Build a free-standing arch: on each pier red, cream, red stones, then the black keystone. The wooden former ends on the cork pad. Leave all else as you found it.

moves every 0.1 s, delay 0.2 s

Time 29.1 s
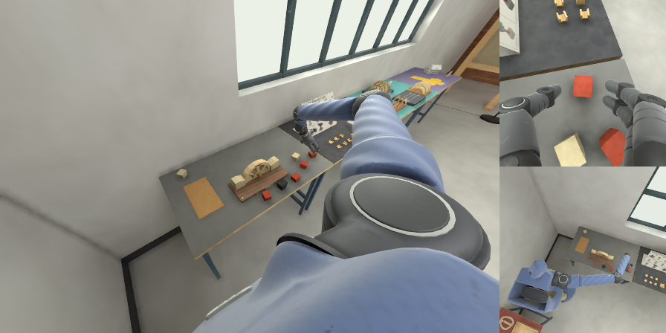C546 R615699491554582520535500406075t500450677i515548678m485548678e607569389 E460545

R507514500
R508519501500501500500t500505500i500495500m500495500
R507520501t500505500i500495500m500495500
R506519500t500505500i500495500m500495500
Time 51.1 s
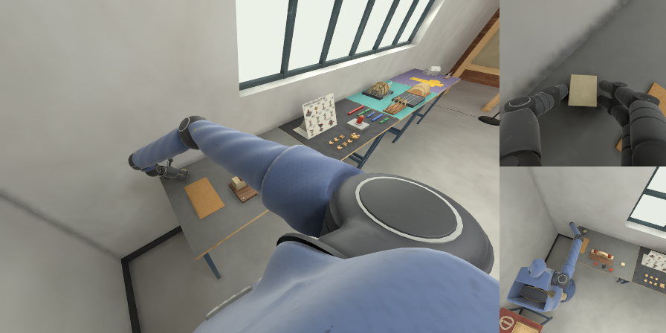C546 R382715443519578560595500470050t500463677i515536678m485536678e452584373 E460545

Rt500505500i500495500m500495500
Rt500501500i500499500m500499500
Rt500505499i500497499m500496499
Rt500510497i500493498m500493498
Rt500514495i500490497m500489497
Rt500514496
R502492498i500489497m500489497
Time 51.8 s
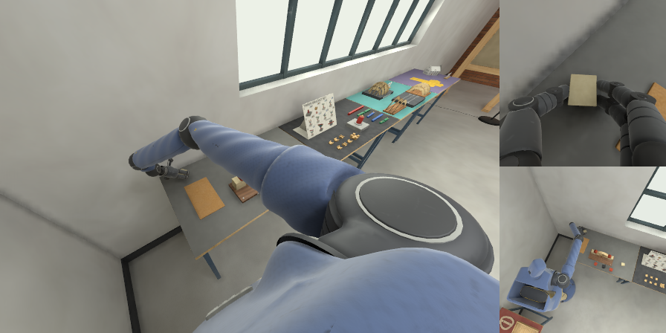C546 R382715443519578560595500470042t500468676i515532678m485532678e453584373 E460545

R504485498i500489498
R510478497
R517473496500502500500
R523472497498509500500
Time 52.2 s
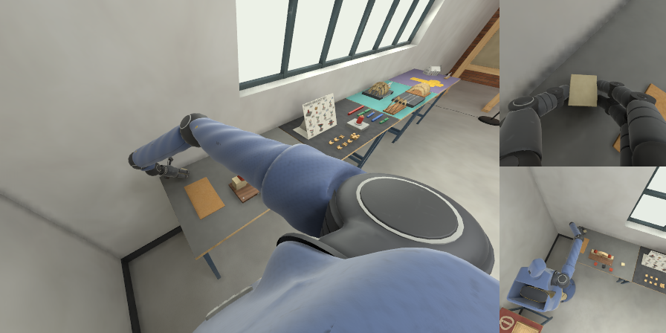C546 R383711443519578560595500470041t500468676i515531678m485532678e456579377 E460545

R525475497497515501500
R522481497497518501500
R518486497497519501500
R515488497497519501500e487502491
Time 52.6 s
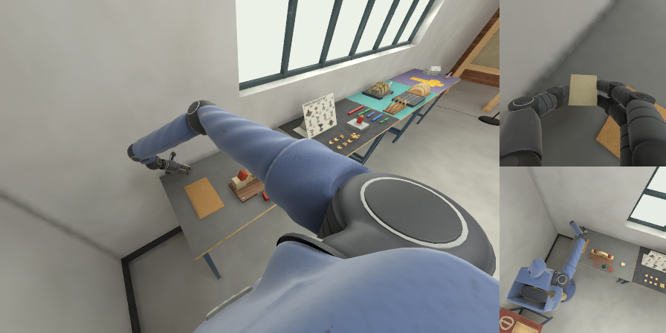C546 R393701442526579555590501456041t500468676i515531678m485532678e461573382 E460545

R515489497497519501500e486499490
R514488497497519502500e488501492
R515488498497519502500e489499492
R515489498498518502500e488495492
